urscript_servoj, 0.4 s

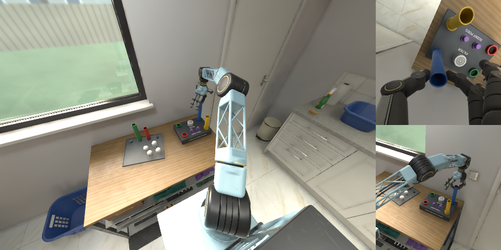R joints 39 59 30 54 -24 75 -129, 854 -370 277, -1 6 -100, -42 90 6, 28, tips 0 -27 175, 30 95 176, 0 24 177, -30 97 176. Torso joints 583. Base. Camera 14 167 938, 65 -31 -69, -43 -90 0
servoj([0.6760, 1.0247, 0.5313, 0.9419, -0.4146, 1.3011, -2.2583])
rq_move(208)
set_thumb([0.000, -0.027, 0.175])
set_index([0.030, 0.095, 0.176])
set_middle([0.000, 0.024, 0.177])
set_ring([-0.030, 0.097, 0.176])
set_torso([0.583])
set_base([0.000, 0.000, 0.0000])

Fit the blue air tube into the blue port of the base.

servoj([0.6756, 1.0331, 0.5283, 0.9474, -0.4167, 1.2866, -2.2573])
rq_move(233)
set_thumb([0.000, 0.006, 0.159])
set_middle([0.000, -0.024, 0.151])
set_base([0.000, 0.000, 0.0003])
